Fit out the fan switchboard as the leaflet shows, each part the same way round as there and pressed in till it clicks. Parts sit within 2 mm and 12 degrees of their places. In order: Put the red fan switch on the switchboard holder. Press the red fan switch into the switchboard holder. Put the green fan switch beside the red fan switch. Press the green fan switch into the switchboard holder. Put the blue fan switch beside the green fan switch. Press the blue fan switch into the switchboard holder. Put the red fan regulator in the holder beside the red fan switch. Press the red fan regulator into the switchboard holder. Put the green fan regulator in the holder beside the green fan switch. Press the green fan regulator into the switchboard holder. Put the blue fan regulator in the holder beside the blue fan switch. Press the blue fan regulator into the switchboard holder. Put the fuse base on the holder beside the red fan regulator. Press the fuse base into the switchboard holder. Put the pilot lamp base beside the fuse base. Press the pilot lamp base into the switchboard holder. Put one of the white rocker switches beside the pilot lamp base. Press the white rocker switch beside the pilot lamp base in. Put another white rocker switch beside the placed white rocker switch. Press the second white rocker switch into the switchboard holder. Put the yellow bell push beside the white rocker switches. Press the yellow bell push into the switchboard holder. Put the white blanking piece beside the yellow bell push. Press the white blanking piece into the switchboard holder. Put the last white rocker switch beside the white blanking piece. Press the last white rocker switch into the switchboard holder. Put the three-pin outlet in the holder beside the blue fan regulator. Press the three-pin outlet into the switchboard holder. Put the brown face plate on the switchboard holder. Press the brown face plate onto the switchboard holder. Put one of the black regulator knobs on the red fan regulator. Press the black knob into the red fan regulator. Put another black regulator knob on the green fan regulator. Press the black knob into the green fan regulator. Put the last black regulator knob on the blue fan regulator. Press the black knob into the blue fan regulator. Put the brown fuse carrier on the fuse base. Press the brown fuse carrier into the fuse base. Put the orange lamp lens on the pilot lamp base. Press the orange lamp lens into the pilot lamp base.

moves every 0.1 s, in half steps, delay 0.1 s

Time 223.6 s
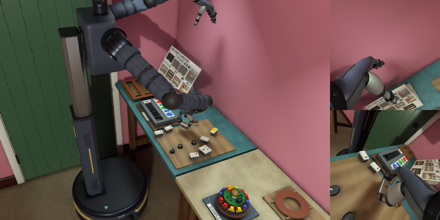C534 R540742569499600500423500564036t515523624i524574625m506574625r490540559l479540554e517659503 L564618637500600500408500460096t515512623i521394624m504394625r487393622l472396602e487601679

R427472586494454511500t502522494i498488497m499489496r500501498l500501498e533514566
R423484592494452511500t502521495i499489498m500490497e531526587
R420494594494452511500m500490497r499501499l500501499e526530600
R419498592492454510500t502526493i499487498m500488497r499501499e520530612
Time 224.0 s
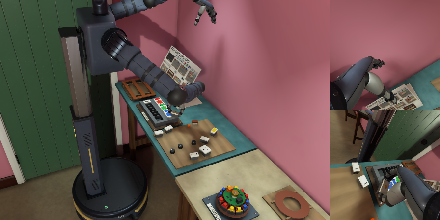C534 R525735586493600496407495537037t515522624i523574625m506573625r490541557l478541552e523661516 L564618638500600500408500460096t515512623i521394624m504394625r487393622l472396602e487601679

R417500593491454509500t503529491i499486497m499487496e514530623
R418500595491454509500t503530491i498485497m499486496r500501499e503526633
R416502595490452507500t503529491e491522640
R416506595492452506500e475518648
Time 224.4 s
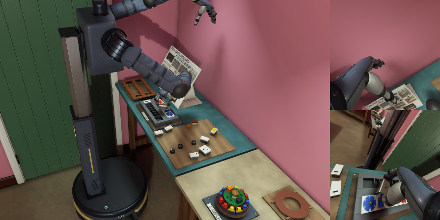C534 R507735606489598486401490503037t515522624i524574625m506574625r490542556l478542551e526668543 L564618637500600500408500460096t515512623i521394624m504394625r487393622l472396602e487601679

R417514593491454504500t502528492e457516652
R427516582491460504500e448510636
R446514560493470503500t502527492i499486497m500487496e451504604
R467516535496482502500t502526492m500488496
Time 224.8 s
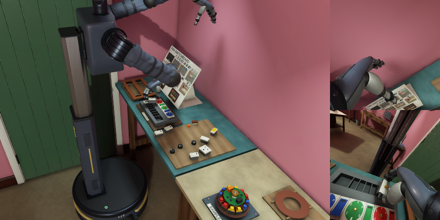C534 R490738625492596475406485470036t515522624i523574625m506573625r490543556l478542551e517671575 L564618638500600500408500460096t515512623i521394624m504394625r487393622l472396602e487601679

R486524513500492500500t502525493i499487497
R498524501t502524493
hold
hold
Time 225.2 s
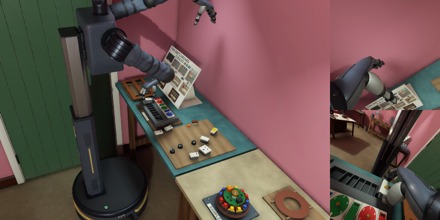C534 R486742629494596473409483462037t515522624i523574625m506573625r490543556l478542551e511672584 L564618638500600500408500460096t515512623i521394624m504394625r487393622l472396602e487601679

hold
R500508500
R501516502t502526492
R502514504
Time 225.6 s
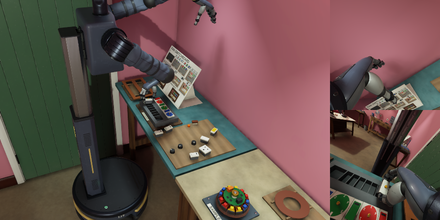C534 R486743629494596473409484462037t515522624i523574625m506573625r490543556l478542551e511672584 L564618638500600500408500460096t515512623i521394624m504394625r487393622l472396602e487601679

R502504505
R502500508
R502502508502500499500
R501504502513498499500
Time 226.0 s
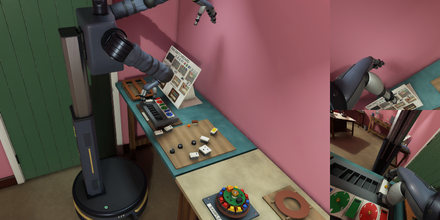C534 R487745630494596473409483462037t515523624i523574625m506574625r490543556l478542551e509673586 L564618638500600500408500460096t515512623i521394624m504394625r487393622l472396602e487601679

R500508496525498497500
R498510490531498497500i498485497m500486496
R498510490531500497500t501526492
R497506493523500496500
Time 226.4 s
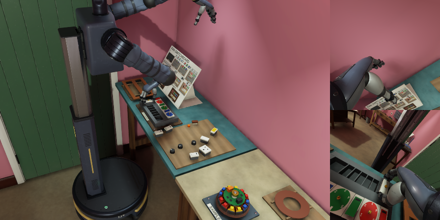C534 R487746630496599487409491459036t515523624i524574625m507574625r490543556l478542551e513674577 L564618637500600500408500460096t515512623i521394624m504394625r487393622l472396602e487601679

R498504496513500499500
R499502498506500499500i499485497
hold
hold
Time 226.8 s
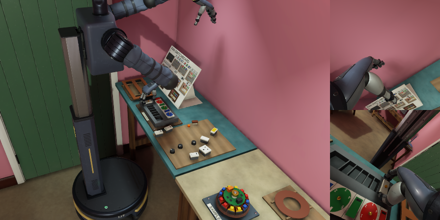C534 R486747629497600499409497458036t515523624i524574625m507574625r490543556l478542551e516675571 L564618638500600500408500460096t515512623i521394624m504394625r487393622l472396602e487601679

hold
Rt501513497i499493499m499493498
R500500500t501500500i499500500m500499500
Rt500499500i500502500m500501500
R500500500t500498500i500503500m500503500
Rt500497500i500504500m500504500
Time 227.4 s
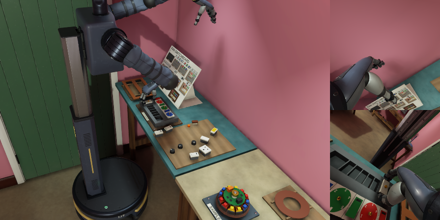C534 R486747629497600499409497458040t515521624i524575625m507575625r490543556l478542551e516675570 L564618638500600500408500460096t515512623i521394624m504394625r487393622l472396602e487601679

R500496500t500493500i500505500m500505500r500499502l500499501
R499488498t500494500i500502500m500503500r500498506l500500503
R499478498m499500500r500499504l500499503
R498474501501500497500t500499500r500499503l501498506
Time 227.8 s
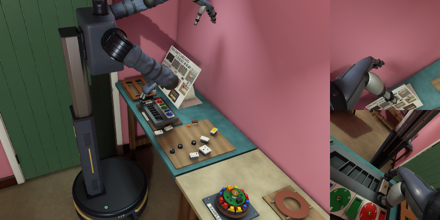C534 R486746629497600499409497458050t515515624i524580625m507580625r490541558l478541552e516674570 L564618638500600500408500460096t515512623i521394624m504394625r487393622l472396602e487601679

R498476501502500495500r500499505
R499484498l500500503e511488495
Rr500500504l500500502
R500500500
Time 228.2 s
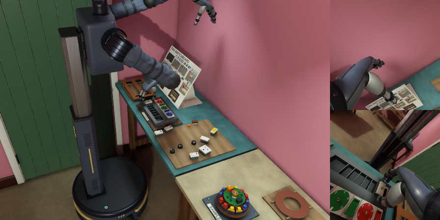C534 R486741629500600500409500458051t515514624i524580625m506579625r490540564l478539558e519672569 L564618638500600500408500460096t515512623i521394624m504394625r487393622l472396602e487601679

hold
Rt500504500i500496500m500496500
Rt500511500i500489500m500489500
Rt501511499i499495499m500495499r500500499
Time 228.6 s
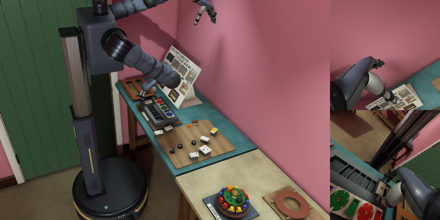C534 R486741629500600500409500458049t515515624i524579625m506578625r490540566l478539559e519672569 L564618638500600500408500460096t515512623i521394624m504394625r487393622l472396602e487601679

Rt500501500i500498500m500498500r500500501
Rt500502500i500496500m500497500
Ri500497501r500500501
Ri500496500
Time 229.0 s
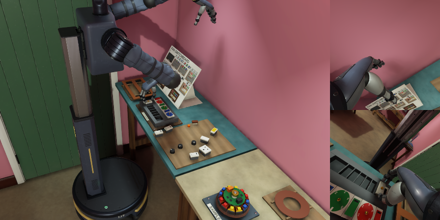C534 R486741629500600500409500458035t515522624i524572625m506572625r490540566l478539559e519672569 L564618638500600500408500460096t515512623i521394624m504394625r487393622l472396602e487601679

Rt500508499i499495499m500496499r500500499
Rt502522494i499488497m500489496r500500497l501500498
R500502500t500502500i500498500m500498500r500500499l501500500
Rt499493502i501504501m500504501r500500501
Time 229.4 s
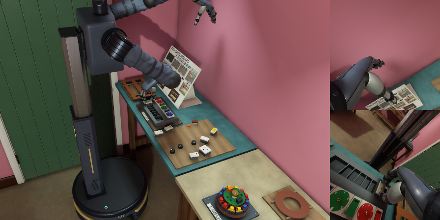C534 R486741629500600500409500458018t516532623i523564624m506565624r490540565l478539559e519672569 L564618638500600500408500460096t515512623i521394624m504394625r487393622l472396602e487601679

R500506500
R500508500
R500514500
R500522500
